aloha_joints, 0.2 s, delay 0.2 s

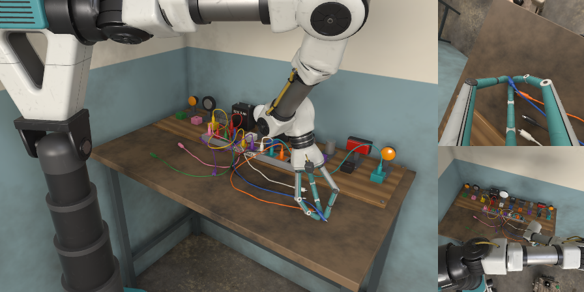R joints 64 109 -123 123 43 -57 -24, 112 -650 20, -17 -31 -93, 44 82 -36, 10, tips 0 -13 199, 9 5 199, -10 5 199. Torso joints 457. Base. Camera -655 -488 608, 88 13 -46, 14 -99 -1
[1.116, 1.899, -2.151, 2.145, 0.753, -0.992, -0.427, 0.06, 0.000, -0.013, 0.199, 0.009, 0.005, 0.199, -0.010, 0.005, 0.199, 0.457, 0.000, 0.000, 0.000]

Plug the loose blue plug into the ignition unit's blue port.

[1.102, 1.971, -2.054, 2.221, 0.808, -1.060, -0.490, 0.00, 0.000, -0.002, 0.195, -0.007, -0.004, 0.192, 0.005, -0.002, 0.192, 0.457, 0.000, 0.000, 0.000]
